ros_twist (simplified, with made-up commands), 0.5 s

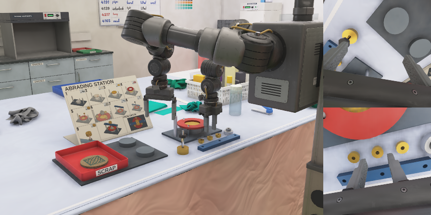R 467 -35 60, 0 0 -100, -7 -100 0, 40. L 520 233 172, 0 0 -100, 90 44 0, 110. Base. Camera -500 1137 596, 72 -64 -28, -67 -74 -2

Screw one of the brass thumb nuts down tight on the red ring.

right_twist: {linear: {x: 0.003, y: -0.002, z: -0.081}, angular: {x: 0.00, y: 0.00, z: -0.20}}
right_gripper: {position: 0.040}
left_twist: {linear: {x: 0.000, y: 0.000, z: 0.000}, angular: {x: 0.00, y: 0.00, z: 0.00}}
left_gripper: {position: 0.110}
cmd_vel: {linear: {x: 0.000, y: 0.000}, angular: {z: 0.000}}
